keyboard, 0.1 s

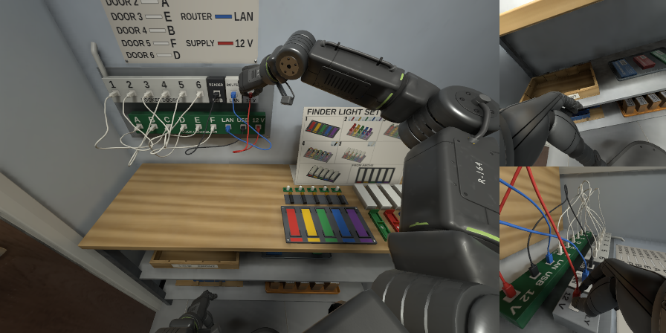R 2 169 554, 1 61 80, -100 0 2, 2, tips 13 29 104, 13 49 105, 6 38 53, -9 35 47, -18 35 42. L -103 665 103, 39 92 -8, 28 -20 -94, 81, tips 13 10 103, 18 -89 104, 3 -90 105, -11 -90 102, -24 -88 86. Base. Head -24 40. Camera 1326, 0 64 77, 100 0 0

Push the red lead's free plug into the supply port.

R> r1 s1 i4 x2
